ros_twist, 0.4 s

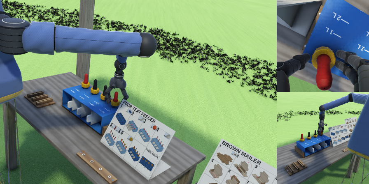R 761 -313 187, 0 0 -100, -21 98 0, 65, tips 0 -44 176, 15 43 178, -15 43 178. Base. Camera -664 -1280 1093, 79 45 -43, 55 -83 14

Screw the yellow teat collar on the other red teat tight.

twist: {linear: {x: 0.002, y: 0.004, z: 0.000}, angular: {x: -0.01, y: -0.01, z: 1.83}}
gripper: {position: 0.065}
thumb: {thumb_x: 0.000, thumb_y: 0.000, thumb_z: 0.000}
index: {index_x: 0.000, index_y: 0.000, index_z: 0.000}
middle: {middle_x: 0.000, middle_y: 0.000, middle_z: 0.000}
cmd_vel: {linear: {x: 0.000, y: 0.000}, angular: {z: 0.000}}
